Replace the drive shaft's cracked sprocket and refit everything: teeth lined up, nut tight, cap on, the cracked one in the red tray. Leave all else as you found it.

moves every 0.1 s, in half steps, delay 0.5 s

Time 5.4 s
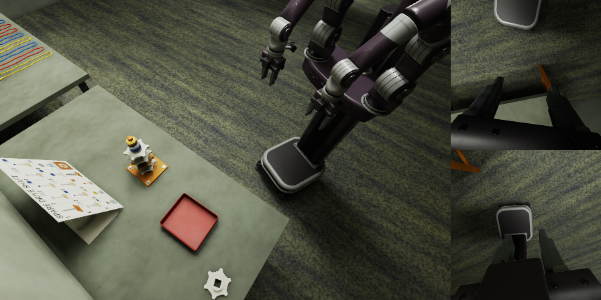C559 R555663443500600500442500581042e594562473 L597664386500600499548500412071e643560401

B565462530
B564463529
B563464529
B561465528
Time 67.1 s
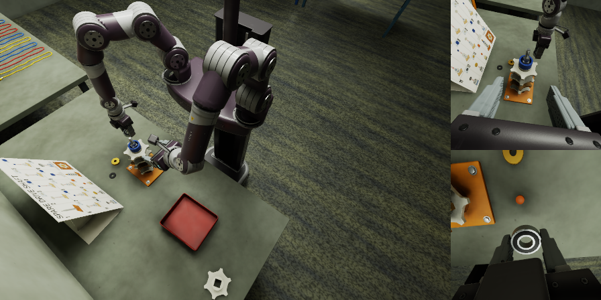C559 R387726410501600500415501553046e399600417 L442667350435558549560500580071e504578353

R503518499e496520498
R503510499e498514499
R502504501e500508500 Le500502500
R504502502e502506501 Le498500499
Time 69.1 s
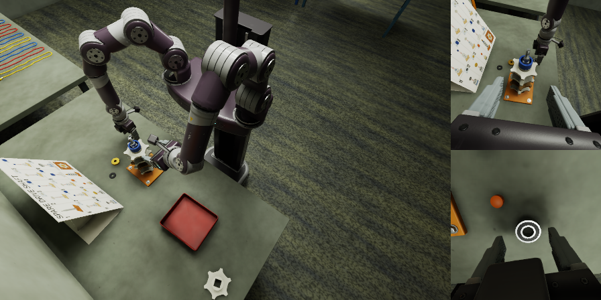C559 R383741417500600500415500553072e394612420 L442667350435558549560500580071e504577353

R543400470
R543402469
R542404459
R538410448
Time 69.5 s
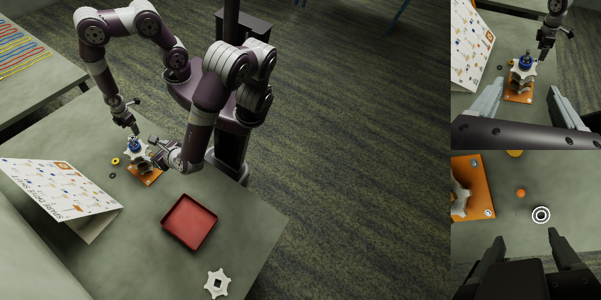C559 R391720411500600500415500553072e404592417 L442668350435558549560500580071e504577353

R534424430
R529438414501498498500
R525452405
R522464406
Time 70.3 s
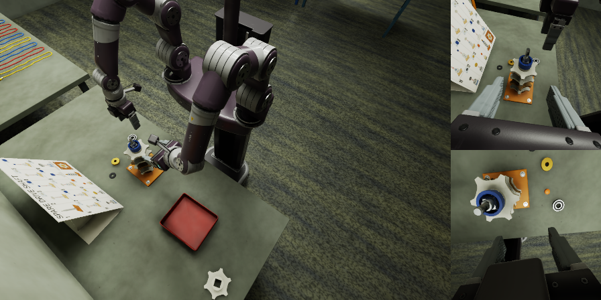C559 R407681390499600500415499553072e433566419 L442667350435558549560500580071e504577353

R501558498
R501556503
R501550503
R502542501
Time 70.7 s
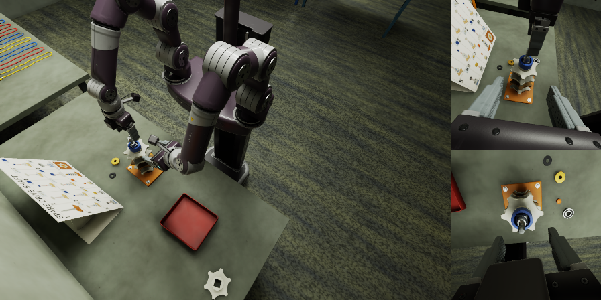C559 R410678374499600501415499552072e434568412 L442667350435558549560500580071e504577353

R502528501
R503516504
R501508503
R501506503
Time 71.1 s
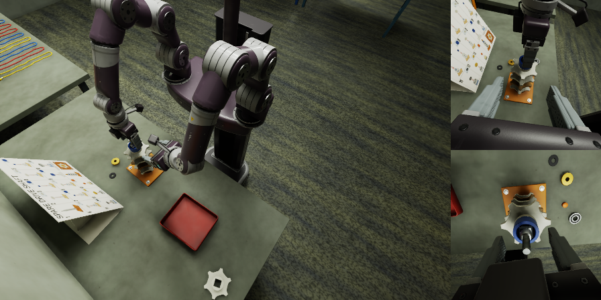C559 R411690373500600501415500552072e430574404 L442667350435558549560500580071e504577353

hold
R502502501
R502500501500500500460
R502500501500500500460
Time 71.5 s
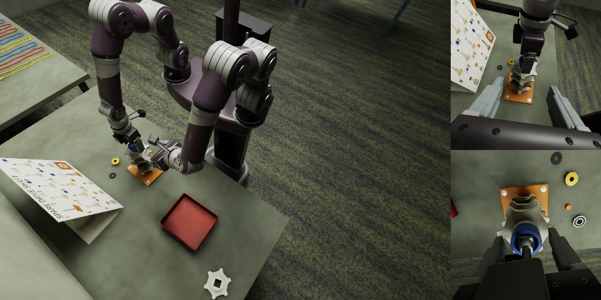C559 R411697373500600500415500552072e428579401 L442667350435558549560500580071e504577353

R502498501500500500460
R502498501500500500490
R501496503500500500490
R501488503500500500490
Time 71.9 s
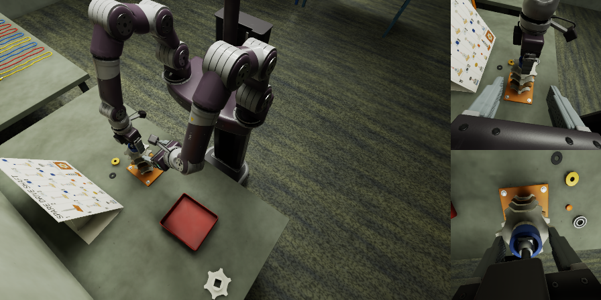C559 R411698373500600500415500552072e428579400 L442667350435558549560500580071e504577353

R501476503
R502456501
R500440500
R502428501
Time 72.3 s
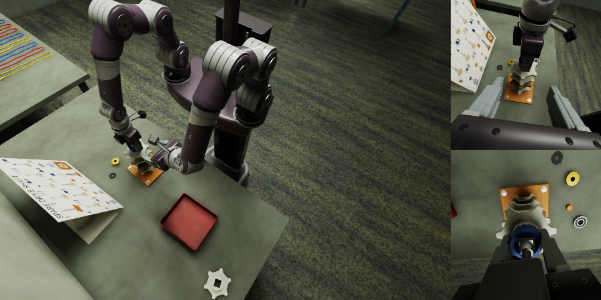C559 R411698373500600500415500552047e428579400 L442667350435558549560500580071e504577353

R502424501500500500500
R502440501
R502460501
R502480501
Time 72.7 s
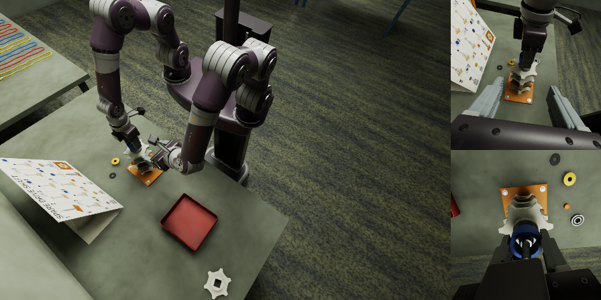C559 R411692373500600500415500552047e429576403 L442667350435558549560500580071e504577353

hold
hold
R501498503
R500498504
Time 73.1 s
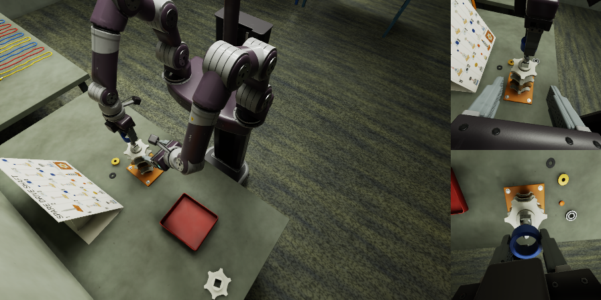C559 R411678373499600500415500552047e434568411 L442667350435558549560500580071e504577353

R494498512
R484498523
R469496542500502500500
R454494562500504500500 L501500503
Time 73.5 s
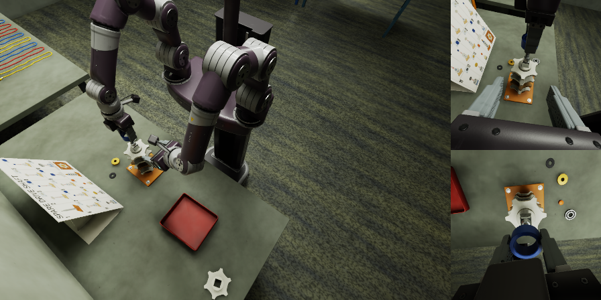C559 R411677373500600500415500552047e435567412 L442667350435558549560500580071e504577353

R441492578500506500500 L495506506
R435492586 L486514513
R431492588501504503500 L474530525
R431492588502506501500 L461546532
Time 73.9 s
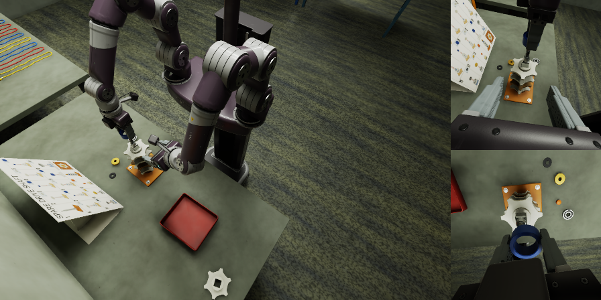C559 R409677375500600500415500552047e434567413 L442667350435558549560500580071e504577353

R431492588502506501500 L451560538
R432492587502504501500 L447566542
R438492580504504502500 L449562541
R446492573504504502500 L458554537
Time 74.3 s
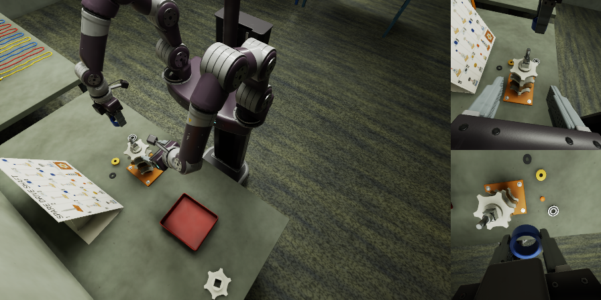C559 R398676390501600499416501555047e430565421 L440669351435558549560500580071e503578352

R461494554501504503500 L470538527
R478496534 L483522516
R492496516 L495508506
hold
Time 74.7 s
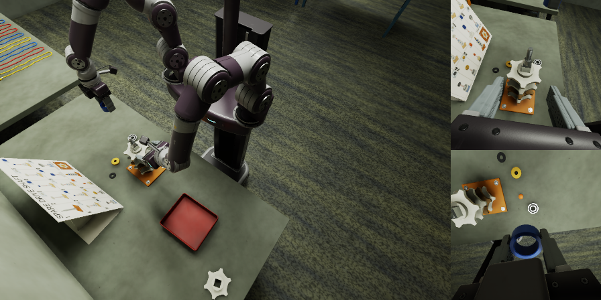C559 R383674408501600499418501558047e424565429 L430681358435558549560500580071e493587352

hold
L502498501
hold
hold
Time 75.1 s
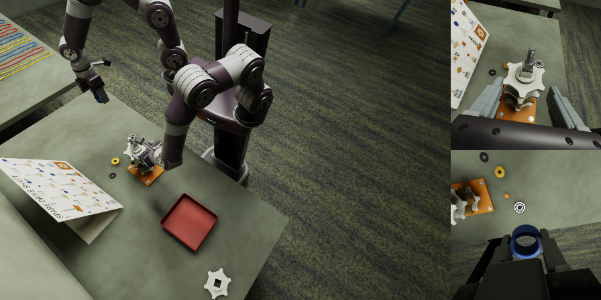C559 R374674420500600499420500560047e420566433 L423690365435558549560500580071e486594354

L494504508
L482510518
L465518529502500501500
L454522537
